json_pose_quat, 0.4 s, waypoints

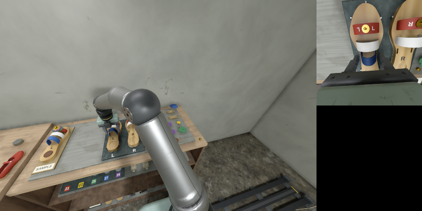R 519 309 81, 0 0 -100, 2 -100 0, 63. Base. Camera 17 129 624, 77 -19 -60, -24 -97 0
{"arm": {"position": [0.519, 0.309, 0.081], "rotation": [0.001, -1.000, -0.008, -0.001], "gripper": 0.063}, "base": [0.000, 0.000, 0.000]}

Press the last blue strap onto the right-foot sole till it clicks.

{"arm": {"position": [0.537, 0.262, 0.137], "rotation": [0.018, -0.995, 0.102, 0.014]}}
